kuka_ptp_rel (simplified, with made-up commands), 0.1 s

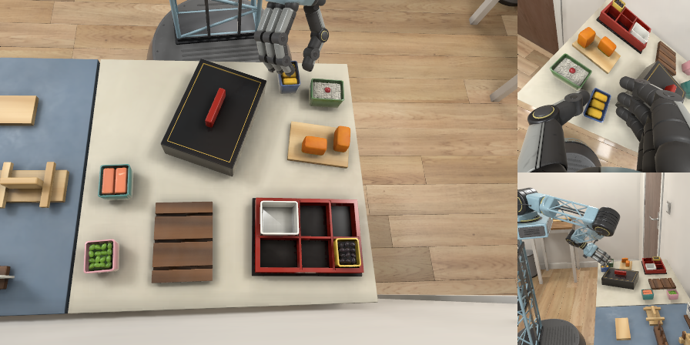R joints 34 97 42 142 9 -99 12, 505 110 78, 73 -7 -68, 23 -91 34, 48, tips 0 -37 176, 30 35 178, 0 35 178, -30 36 178. Torso joints 711. Camera 939 -83 703, -31 12 -94, 16 98 7

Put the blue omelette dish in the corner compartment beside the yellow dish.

PTP_REL {A1 -0.29, A2 0.46, A3 -0.63, A4 -0.76, A5 -0.73, A6 0.12, A7 0.29}
GRIP(47.7)
